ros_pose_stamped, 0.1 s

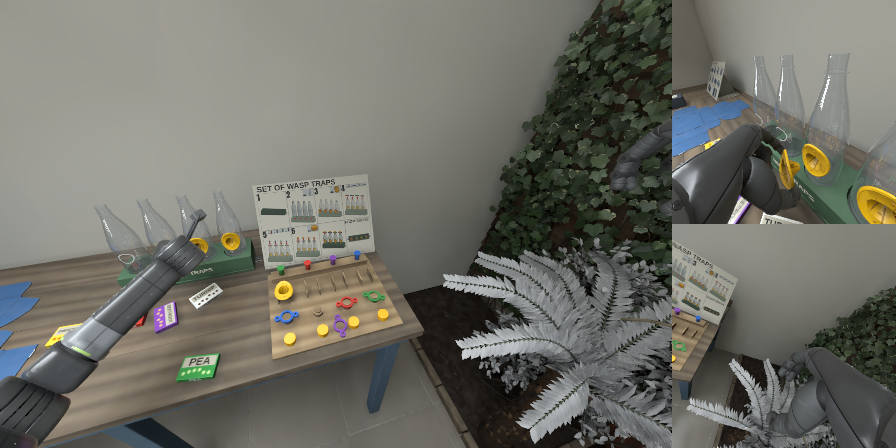R 378 -440 481, 0 0 -100, 100 -8 0, 52, tips 15 13 124, 24 80 125, 7 80 125, -10 40 66, -21 39 59. L 592 441 154, 58 5 -81, -15 -97 -17, 34, tips 14 -14 124, 15 -80 125, 7 -45 62, -10 -43 56, -22 -41 51. Base. Head 0 36. Camera 82 -1 644, 81 0 -59, 0 -100 0
right_pose: {position: {x: 0.3777, y: -0.4404, z: 0.4813}, orientation: {x: -0.736, y: -0.677, z: 0.000, w: 0.000}}
right_gripper: {position: 0.0518}
right_thumb: {thumb_x: 0.0154, thumb_y: 0.0133, thumb_z: 0.1243}
right_index: {index_x: 0.0242, index_y: 0.0802, index_z: 0.1252}
right_middle: {middle_x: 0.0067, middle_y: 0.0801, middle_z: 0.1252}
right_ring: {ring_x: -0.0098, ring_y: 0.0404, ring_z: 0.0662}
right_little: {little_x: -0.0210, little_y: 0.0394, little_z: 0.0593}
left_pose: {position: {x: 0.5917, y: 0.4405, z: 0.1544}, orientation: {x: -0.947, y: 0.099, z: -0.300, w: 0.059}}
left_gripper: {position: 0.0338}
left_thumb: {thumb_x: 0.0140, thumb_y: -0.0140, thumb_z: 0.1240}
left_index: {index_x: 0.0154, index_y: -0.0805, index_z: 0.1254}
left_middle: {middle_x: 0.0065, middle_y: -0.0451, middle_z: 0.0624}
left_ring: {ring_x: -0.0099, ring_y: -0.0430, ring_z: 0.0562}
left_little: {little_x: -0.0218, little_y: -0.0415, little_z: 0.0513}
base: {forward: 0.0000, left: 0.0000, turn_left: 0.000}
head: {pan: 0.002, tilt: 0.627}

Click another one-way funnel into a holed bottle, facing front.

right_pose: {position: {x: 0.3775, y: -0.4406, z: 0.4813}, orientation: {x: -0.736, y: -0.677, z: 0.000, w: 0.001}}
right_gripper: {position: 0.0517}
right_thumb: {thumb_x: 0.0155, thumb_y: 0.0134, thumb_z: 0.1243}
right_index: {index_x: 0.0242, index_y: 0.0803, index_z: 0.1252}
right_ring: {ring_x: -0.0098, ring_y: 0.0404, ring_z: 0.0663}
right_little: {little_x: -0.0214, little_y: 0.0394, little_z: 0.0586}
left_pose: {position: {x: 0.5925, y: 0.4687, z: 0.1540}, orientation: {x: -0.948, y: 0.012, z: -0.317, w: 0.019}}
left_gripper: {position: 0.0188}
left_thumb: {thumb_x: 0.0143, thumb_y: -0.0221, thumb_z: 0.1231}
left_index: {index_x: 0.0160, index_y: -0.0718, index_z: 0.1247}
left_middle: {middle_x: 0.0066, middle_y: -0.0442, middle_z: 0.0629}
left_ring: {ring_x: -0.0100, ring_y: -0.0433, ring_z: 0.0561}
left_little: {little_x: -0.0211, little_y: -0.0406, little_z: 0.0521}
base: {forward: 0.0001, left: 0.0000, turn_left: 0.000}
head: {pan: 0.004, tilt: 0.629}
